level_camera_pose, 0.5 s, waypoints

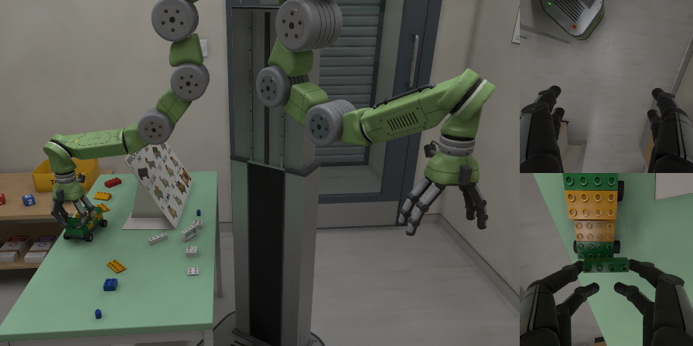R -602 699 1218, 0 100 -1, 99 0 -15, 58, tips 18 -37 146, 18 37 146, -18 19 143, -18 -19 144. L 361 426 744, 0 100 0, 99 0 15, 126, tips 18 74 147, 18 -74 147, -18 -74 147, -18 74 147. Base. Camera 1507, 0 40 92, 100 0 0
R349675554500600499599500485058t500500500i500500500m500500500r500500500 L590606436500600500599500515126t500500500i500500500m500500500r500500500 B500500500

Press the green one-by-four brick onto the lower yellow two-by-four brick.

R347678566500600500598500482044t500512498i500483497
